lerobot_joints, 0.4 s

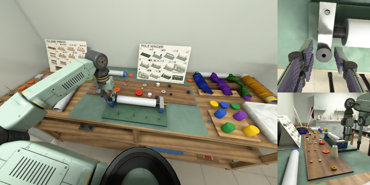R joints -86 100 76 114 75 98 151, 610 193 104, 1 0 -100, -4 -100 0, 36. Torso joints 618. Base. Head 2 45. Camera 237 3 530, 71 2 -71, 3 -100 0
{"j1.pos": -85.5, "j2.pos": 100.4, "j3.pos": 76.1, "j4.pos": 114.5, "j5.pos": 74.8, "j6.pos": 97.7, "j7.pos": 151.3, "grip.pos": 30, "t1.pos": 617.8, "forward.pos": 0.0, "left.pos": 0.0, "turn_left.pos": 0.0, "pan.pos": 1.8, "tilt.pos": 45.0}

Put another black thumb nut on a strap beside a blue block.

{"j1.pos": -82.8, "j2.pos": 104.6, "j3.pos": 74.6, "j4.pos": 113.3, "j5.pos": 70.5, "j6.pos": 97.7, "j7.pos": 134.3, "grip.pos": 37, "t1.pos": 617.8, "forward.pos": -0.1, "left.pos": 0.1, "turn_left.pos": 0.0, "pan.pos": 1.8, "tilt.pos": 45.0}
